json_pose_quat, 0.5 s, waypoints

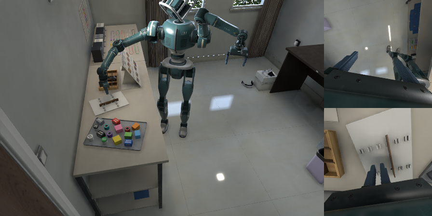R 492 -518 899, -1 1 -100, 76 65 0, 13. L 313 475 1216, 0 0 -100, 0 -100 0, 110. Base. Camera 1710 268 1984, -71 -17 -68, -24 97 0
{"right": {"position": [0.492, -0.518, 0.899], "rotation": [0.005, -0.417, -0.909, -0.002], "gripper": 0.013}, "left": {"position": [0.313, 0.475, 1.216], "rotation": [0.000, -1.000, 0.000, 0.000], "gripper": 0.110}, "base": [0.000, 0.000, 0.000]}

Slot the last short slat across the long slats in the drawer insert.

{"right": {"position": [0.541, -0.496, 0.870], "rotation": [0.000, -0.398, -0.917, 0.000]}}
